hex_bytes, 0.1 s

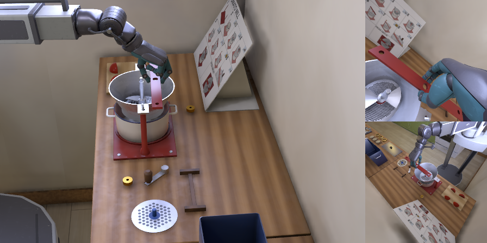R -86 903 1496, 1 100 0, 100 -1 8, 25, tips 15 28 121, 24 68 123, 6 68 123, -8 29 64, -17 31 56. Base. Camera 1142, 0 58 81, 100 0 0

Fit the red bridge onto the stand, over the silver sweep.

8E9772820800800800E36800800800800800800800800800800800800800800800800800800
